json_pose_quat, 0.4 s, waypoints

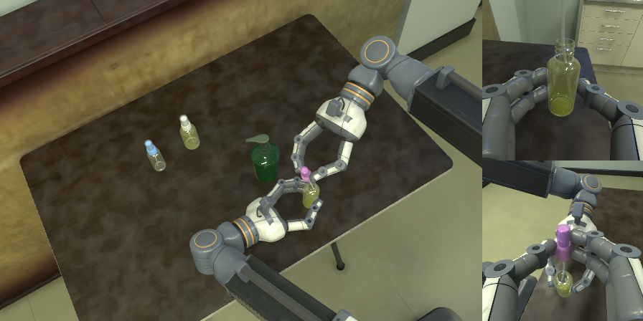R 588 110 202, -32 84 -44, 94 34 -3, 13, tips 0 -15 145, 12 15 146, -12 16 146. L 584 106 88, 5 -98 -20, -100 -5 1, 27, tips 0 22 145, 12 -22 146, -12 -22 146. Camera 268 363 983, 46 -17 -87, -50 -86 -9
{"right": {"position": [0.588, 0.110, 0.202], "rotation": [0.440, -0.492, -0.691, -0.294], "gripper": 0.013, "thumb": [0.000, -0.015, 0.145], "index": [0.012, 0.015, 0.146], "middle": [-0.012, 0.016, 0.146]}, "left": {"position": [0.584, 0.106, 0.088], "rotation": [0.437, 0.563, -0.532, 0.457], "gripper": 0.027, "thumb": [0.000, 0.022, 0.145], "index": [0.012, -0.022, 0.146], "middle": [-0.012, -0.022, 0.146]}}

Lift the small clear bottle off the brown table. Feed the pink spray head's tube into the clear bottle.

{"right": {"position": [0.586, 0.101, 0.165], "rotation": [0.439, -0.492, -0.692, -0.294], "gripper": 0.000, "thumb": [0.000, -0.004, 0.140], "index": [0.012, 0.007, 0.143], "middle": [-0.012, 0.006, 0.143]}, "left": {"gripper": 0.012, "thumb": [0.000, 0.010, 0.141], "index": [0.012, -0.012, 0.143], "middle": [-0.012, -0.012, 0.143]}}
